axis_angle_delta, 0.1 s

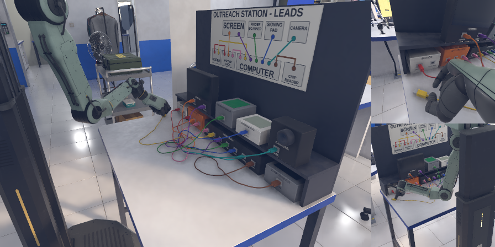R 549 333 36, 29 34 -89, 76 -65 0, 6, tips 22 39 128, 24 75 130, 8 52 89, -14 49 80. Camera 172 -937 566, 35 84 -42, 92 -39 -1

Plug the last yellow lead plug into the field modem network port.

position: 0.4 0.5 -0.4; rotation: -0.01 0.00 1.00 0.5; gripper: 0.8; thumb: 0.0 -0.3 0.0; index: 0.0 0.3 0.0; middle: 0.0 0.0 -0.1; ring: 0.0 0.0 -0.1
